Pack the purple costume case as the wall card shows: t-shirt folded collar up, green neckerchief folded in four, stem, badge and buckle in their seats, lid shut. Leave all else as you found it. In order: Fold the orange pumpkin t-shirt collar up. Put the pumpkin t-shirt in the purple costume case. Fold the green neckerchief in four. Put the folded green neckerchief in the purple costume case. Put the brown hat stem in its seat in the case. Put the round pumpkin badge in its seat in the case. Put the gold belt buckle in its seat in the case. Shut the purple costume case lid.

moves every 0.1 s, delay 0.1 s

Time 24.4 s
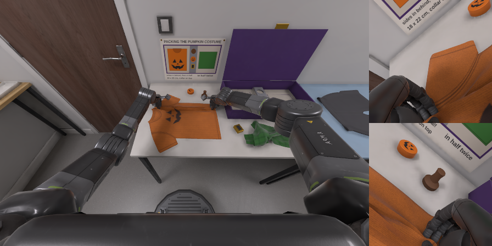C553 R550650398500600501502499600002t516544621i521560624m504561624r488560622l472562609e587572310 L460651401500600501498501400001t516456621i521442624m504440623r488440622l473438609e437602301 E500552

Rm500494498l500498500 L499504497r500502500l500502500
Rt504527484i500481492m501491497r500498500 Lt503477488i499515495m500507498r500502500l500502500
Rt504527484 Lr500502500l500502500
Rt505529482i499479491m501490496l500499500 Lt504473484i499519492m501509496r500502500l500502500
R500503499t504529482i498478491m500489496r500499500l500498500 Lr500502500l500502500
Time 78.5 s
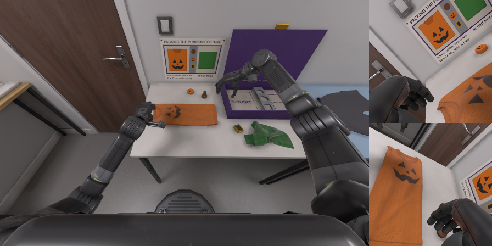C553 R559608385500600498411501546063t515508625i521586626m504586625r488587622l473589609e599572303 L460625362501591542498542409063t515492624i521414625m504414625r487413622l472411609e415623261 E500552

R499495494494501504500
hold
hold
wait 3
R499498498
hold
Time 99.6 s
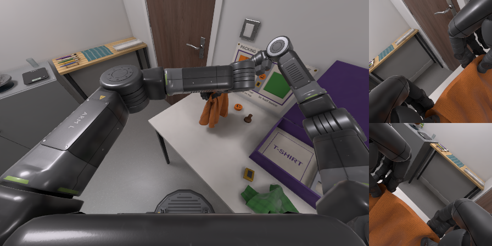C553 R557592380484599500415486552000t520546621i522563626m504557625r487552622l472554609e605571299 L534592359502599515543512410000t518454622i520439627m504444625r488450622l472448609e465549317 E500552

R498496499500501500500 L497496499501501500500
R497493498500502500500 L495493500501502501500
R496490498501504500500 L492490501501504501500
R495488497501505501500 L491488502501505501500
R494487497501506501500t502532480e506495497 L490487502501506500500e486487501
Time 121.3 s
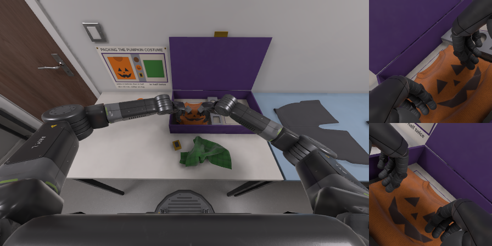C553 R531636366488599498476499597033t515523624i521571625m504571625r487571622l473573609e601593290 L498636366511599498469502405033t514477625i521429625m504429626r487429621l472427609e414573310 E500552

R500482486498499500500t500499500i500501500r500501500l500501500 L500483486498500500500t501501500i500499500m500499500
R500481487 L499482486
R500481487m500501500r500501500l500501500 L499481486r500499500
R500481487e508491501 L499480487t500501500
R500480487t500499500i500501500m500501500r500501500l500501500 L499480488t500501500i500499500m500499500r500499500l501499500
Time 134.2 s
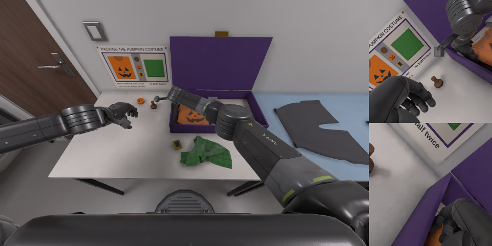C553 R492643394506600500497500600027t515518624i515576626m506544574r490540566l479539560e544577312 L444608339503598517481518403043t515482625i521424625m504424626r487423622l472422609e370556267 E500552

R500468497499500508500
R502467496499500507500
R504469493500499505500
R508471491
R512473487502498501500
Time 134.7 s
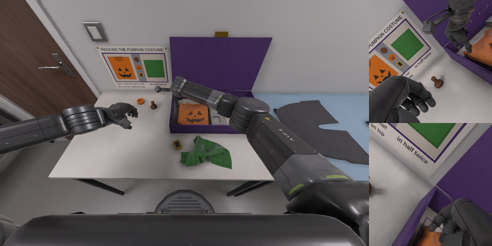C553 R492629392496600500496499600027t515518624i515576626m506544574r490540566l479539560e556572315 L444608339503598517481518403043t515482625i521424625m504424626r487423622l472422609e370556267 E500552

R516474484502498500500
R520475482502498500500e535490501
R522477481501498500500e535489499
R523481480501498500500
R523484480501498500500
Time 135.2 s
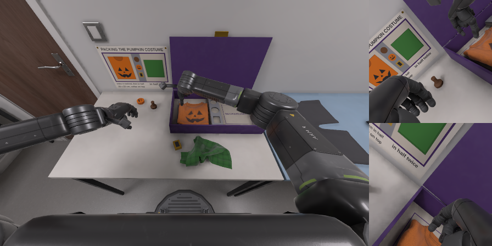C553 R501618383496600504493496600027t515518624i515576626m506544574r490540566l479539560e573568315 L444608339503598517481518403043t515482625i521424625m504424626r487423622l472422609e369556267 E500552

R522487480501498500500 L501499499
R522489481
R522490481500498501500
R522491481500498501500
R523491481500498500500
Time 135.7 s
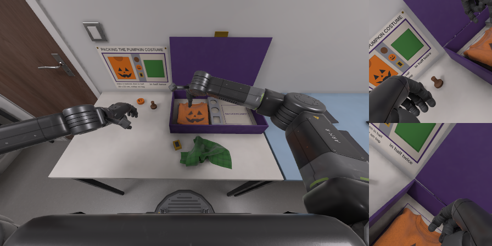C553 R511613374495600505490494599027t515518624i515576626m506544574r490540566l479539560e588567311 L444608339503598517481518403043t515482625i521424625m504424626r487423622l472422609e369556267 E500552

R523492481500498500500
R524492481500498500500e528494488
R525493481500498501500e529493486
R526492481500498501500
R526493480500498500500
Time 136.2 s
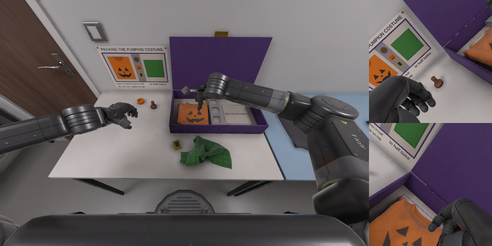C553 R523609365494600506487493599027t515518624i515576626m506544574r490540566l479539560e601565304 L444608339503598517481518403043t515482625i521424625m504424626r487423622l472422609e369556267 E500552

R526494480500498500500
R527495480501498500500
R528496480501498501500
R528496479500498501500
R527497480500498500500
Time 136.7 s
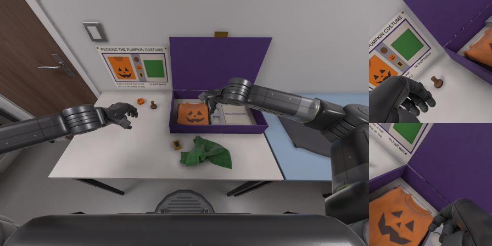C553 R535607356493600507483492598027t515518624i515576626m506544574r490540566l479539560e615564294 L444608339503598517481518403043t515482625i521424625m504424626r487423622l472422609e369556267 E500552

R524497482500498500500
R520498486
R516499489
R509500494
hold
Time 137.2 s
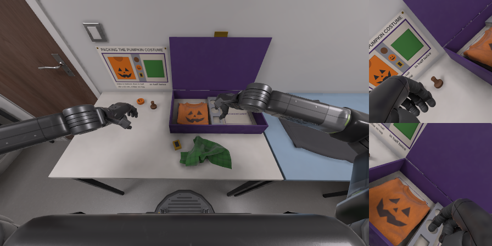C553 R544607349493600507482492598027t515518624i515576626m506544574r490540566l479539560e622562285 L444608339503598517481518403043t515482625i521424625m504424626r487423622l472422609e369556267 E500552

R500499499
hold
hold
hold
R500499500
hold
hold
R500500500
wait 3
Rt500499500i500501500m500500501
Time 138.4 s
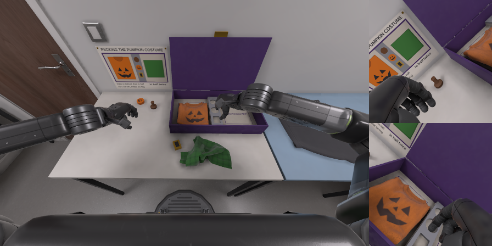C553 R544607349493600507482492598028t515518624i515576626m506544574r490540566l479539560e622562285 L444608339503598517481518403043t515482625i521424625m504424626r487423622l472422609e369556267 E500552

Rt500493501i501509501m500499510r500499505l500499501
Rt500482501i502517501m498514534r499501525l501497513
Rt500475499i505523499m498544546r497527549l499509538
Rt500478498i505520498m498558536r496559547l493542546
Rm500546515r499558526l491562527
Rm500521501r501533506l495549504
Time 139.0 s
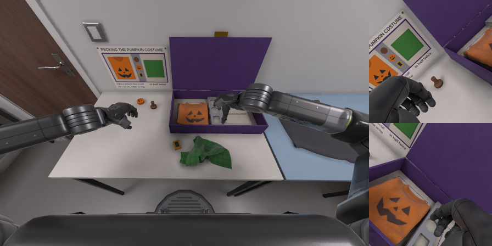C553 R544607349493600507482492598094t515490624i520604625m504592626r487581622l475564608e622562285 L444608339503598517481518403043t515482625i521424625m504424626r487423622l472422609e369556267 E500552

Rm500508499r501514498l499526493
Rr500508498l501510496
Rl500505497
B499499500
B493496500
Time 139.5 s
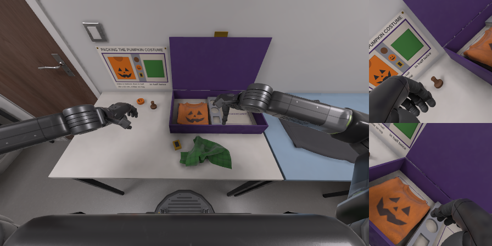C553 R544607349493600507482492598096t515488623i521604625m504606625r488606621l472602603e623562285 L444608339503598517481518403043t515482625i521424625m504424626r487423622l472422609e369556267 E500552

B483489500
B472482500
B462476499
B454471499
B449468499
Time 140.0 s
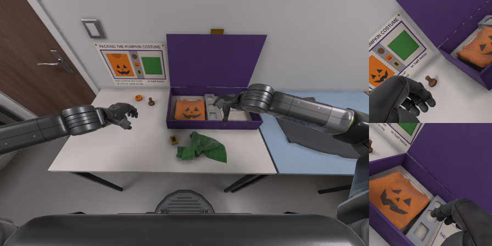C553 R545607348494600507482492598096t515488623i521604625m504606625r488606621l473601604e625562280 L444608338503598517481517403043t515482625i521424625m504424626r487423622l472422609e371556263 E500552

B446466500
B445465500
B446466500
B450468499
B456472499
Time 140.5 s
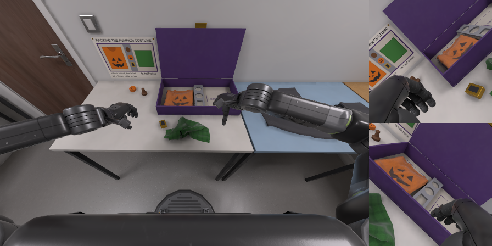C553 R544607350493600507482492598096t515488623i521604625m504606625r488606621l473601604e624563283 L443608339503598517481518403043t515482625i521424625m504424626r487423622l472422609e370556265 E500552

B463477500
B473483500
B484490500
hold
hold
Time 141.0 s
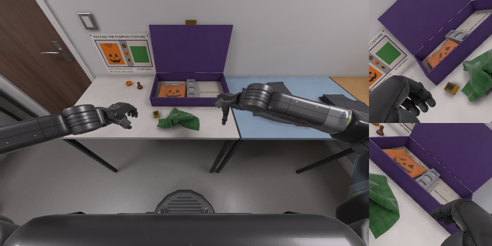C552 R544607350493599507482491598096t515488623i521604625m504606625r488606621l473601604e621563287 L443608340503598518481518404043t515482625i521424625m504424626r487423622l472422609e368556269 E500552

hold
hold
hold
hold
hold
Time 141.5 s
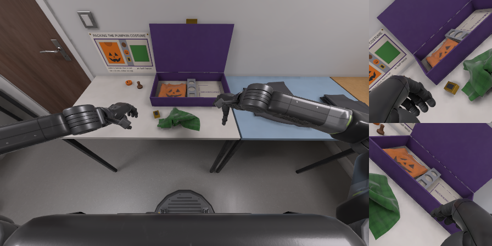C553 R544607349493600507482492598096t515488623i521604625m504606625r488606621l472601604e622562285 L444608339503598517481518403043t515482625i521424625m504424626r487423622l472422609e369556267 E500552

hold
hold
hold
hold
R499500500500503500500t500504501i500499500m500499500r500498500l499500500 L501499501
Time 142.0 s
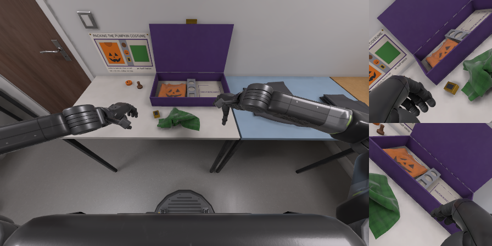C553 R544607349493600507482492598096t515488623i521604625m504606625r488606621l472602604e622562285 L444608339503598517481518403043t515482625i521424625m504424626r487423622l472422609e369556267 E500552

R497501502500506500500t500507502i500495501m500495500r500494500l500498501 L501499503
R495503504499510500500 L502499506499499500500
R494504506499512500500t500506500m500495500r500494500l500498501 L502500507t500499500i500501500m500501500r500501500
R493506506499514500500t500504500m500495500r500496500 L503500509499499500500
R492507506499516499500t500504500i501501498m500495500r500494500l500498501 L503501510499499500500l500501500
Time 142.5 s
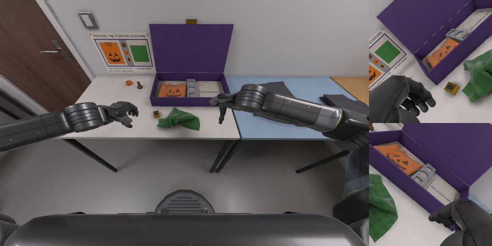C553 R542608351494600507496493600086t515496624i520595627m504600625r488599621l473597606e618565290 L444608341503599516482517403043t515482625i521424625m504424626r487424622l472422609e370556270 E500552

R491509506499517499500t500503500i500503499m500495500 L504501511499498500500
R491510506499517499500t500506501i500505499m500499501r500499500 L505502511
R491511506498517500500t501521500i500495501m500494500r500499500 L505502511499499500500
R491511506498516500500t500503500i500496499m500495500r500494500l500496502 L505503511498499500500t500499500m500501500r500501500l500501500
R491512505499516500500t500500499i500492499e476507516 L506503512i500501500
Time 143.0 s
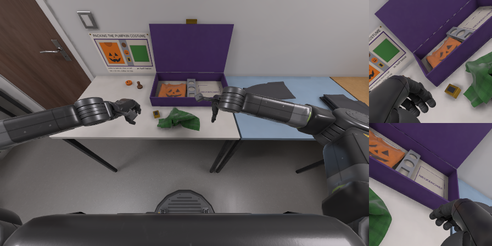C553 R538614354496600505524496597068t516511625i521595627m504593625r488594621l473595607e607570299 L446610347502599514484514402042t515482625i521425625m504425626r487424622l472422609e373558276 E500552

R491513505499516499500t499498499i500494499m500495500r500494500l500496501 L507503512499498501500
R491513505499517499500i500497500m500495500r500495500l500495501 L507503512t500499500
R491514504499517499500t500504500i500496500m500495500r500494500l500493501 L507503513499498500500m500501500r500501500l500501500
R491515504499517500500t500504500i500496500m500495500r500495500 L507505513i500501500
R490515504499516500500t500504500i500494500m500495500r500495500l500495500 L507505512499499500500t500499500
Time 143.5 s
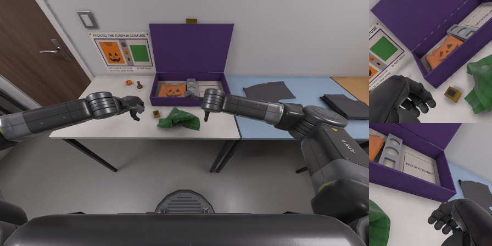C553 R533620357499600504550498587061t515510624i521587626m504585625r488584621l473585609e594575305 L449612353502599512486512402039t515480625i521426625m504426626r487426622l472424609e378559283 E500552

R490516504499516500500t500504500m500495500r500496500l500496500 L508505512499499500500
R490517504498516499500t500504500i500494500m500495500r500495500l500496500 L508505513499499500500t500499500m500501500r500501500l500501500
R491517504498517499500t500504500m500495500r500496500l500496500 L509505514499498500500i500501500e511500515
R491517504499517500500t500504500i500495500m500495500r500495500l500496500 L509505514t500499500
R491517503499516500500t500504500i500495500m500495500r500496500l500496500 L509505513499499501500
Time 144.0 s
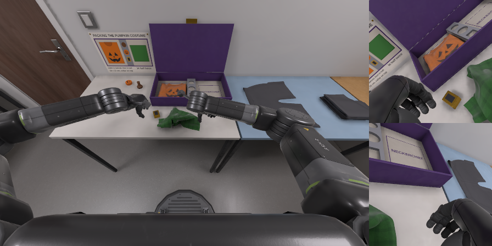C553 R528629360500600501572499569047t515516624i521579626m504577625r488577621l473578609e581581309 L453615360502600510488510401037t515480625i521427625m504427626r487427622l472425609e383560289 E500552

R491518503499516500500t500504500i500494500m500495500r500496500l500496500 L509506513498498501500r500501500l500501500
R490519503500516500500t500504500i500495500e471508503 L510506514497497500500t500495499i500502499m500502499
R490520503500516500500t501510498i500494499m500497499r500498500l500498500 L511507515496495500500t500498500i500502500m500502500r500502500l500502500
R491521502500516500500t502520495i500489497m500494498 L511508515496495500500t500496499m500501500
R492521501500514500500t500499500i500499500m500499500l500499500 L511508514496495500500t500501500m500501500
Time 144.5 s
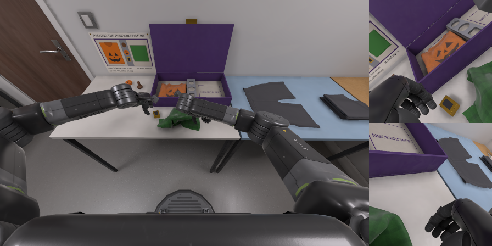C553 R523639362500600500588500547029t516526623i521570625m504571625r488572621l473574609e568586310 L457619367501600505493505400032t515476624i521429625m504429625r487428622l472426609e391563297 E500552

R493517501501511500500t500499501i500499500m500499500 L509507511496496501500t500501500
R494512501501509500500t499490502i500504501m500502501 L507505508497497501500
R497506500t499495501 L504502504
R500502499500502500500
hold
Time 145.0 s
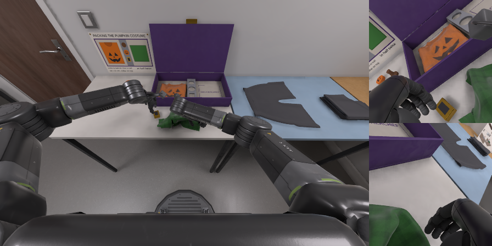C553 R520646362500600500595500533031t515524624i521569625m504570625r488571621l473573609e560588309 L460622371500600500498500400032t515477624i521429625m504430625r487429622l472427609e396564301 E500552

R501499499
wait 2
R500501499
R500503499
R499505499
R499506499
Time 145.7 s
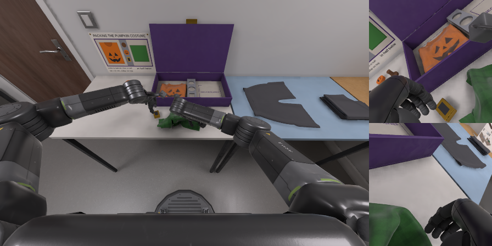C553 R520647362500600500595500533032t515523624i521570625m504570625r488571621l473573609e560589308 L460622371500600500498500400032t515477624i521429625m504430625r487429622l472427609e395564301 E500552

R499507499
R499506499
R499504499
R500502498
hold
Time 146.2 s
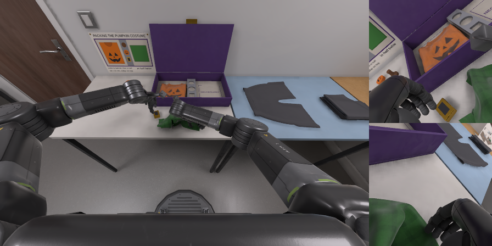C553 R519650362500600500595500533032t515523624i521570625m504570625r488571621l473573609e558590308 L460622371500600500498500400032t515477624i521429625m504430625r487429622l472427609e395564301 E500552

R501499499
hold
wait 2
R501500499
R501502499
R501503499
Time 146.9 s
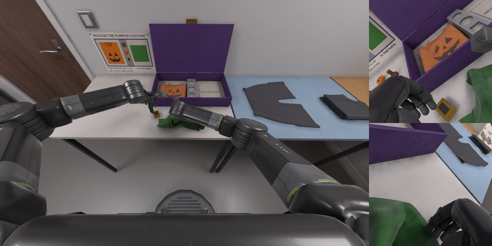C553 R519651362500600500595500533032t515523624i521570625m504570625r488571621l473573609e558590308 L460622371500600500498500400032t515477624i521429625m504430625r487429622l472427609e396564301 E500552

R500503499
R500502499
R501503499
R501503499
Rt501501500i500499500m500499500r499498500l500498500
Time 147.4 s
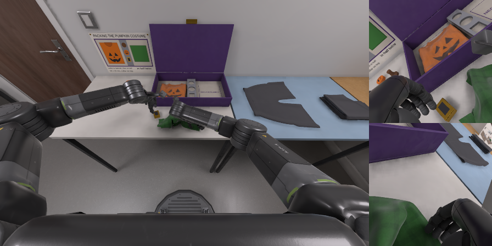C553 R519651363500600500595500533031t514523624i521570625m504570625r488571621l473573609e558591308 L460622372500600500498500400032t515477624i521429625m504430625r487429622l472427609e396564301 E500552

Rt501507499i500497500m500498500r499494500l500494500
R501502499t502516497i500493499m500496499
Rt503523493i500489497m500494498
Rt502520493i500489497m500494498r500497500l500497500
Rt501510497m500495500r500496500l500497500
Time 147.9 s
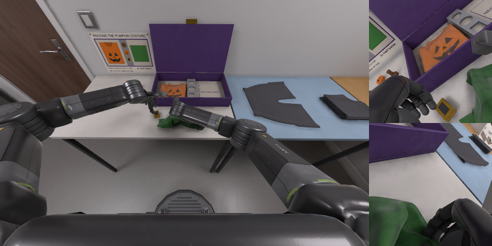C553 R519652362500600500595500533001t517545618i521559623m504564623r487565621l472567609e557591307 L460622371500600500498500400032t515477624i521429625m504430625r487429622l472427609e396564301 E500552

R501501498t499498502i500499501m500498501l500497500
Rt499495503i500500501r500497500l500497500
R501502498t499494503m500500501r500497500l500496500
Rt499494502i500501501r500496500
Rt499495502i500502501
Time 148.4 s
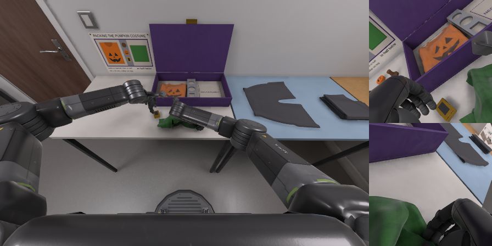C553 R519652363500600500595499533005t516540622i521559623m504561624r487559621l472561609e558591308 L460622371500600500498500400032t515477624i521429625m504430625r487429622l472427609e396564301 E500552

Rt499495501i500503501m500501501r500501500l500501500
Rt500494502i500504502r500504500l500503500
Rt499493502m500502501r500505500l500505500
Rt500495502i500502501m500500501r500502500l500502500
Rt500502500i500501500r500496500l500496500
Rt501509497i500498499m500498499
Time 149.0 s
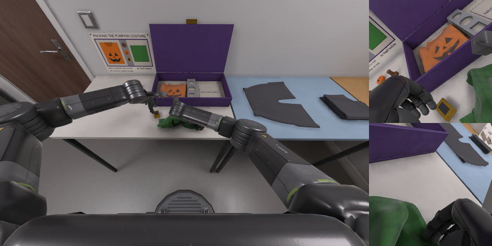C553 R519652363500600500595500533010t515535623i521559624m504562625r487562621l472564609e558591308 L460622372500600500498500400032t515477624i521429625m504430625r487429622l472427609e396564301 E500552

R501502499t501511496i500496498m500498499
Rt501511497i500495499m500498500
Rt502514494i500492498m500496499
R501502498t503522489i500488496m500494498
Rt503525486i499485494m500492497r500498500l500498500
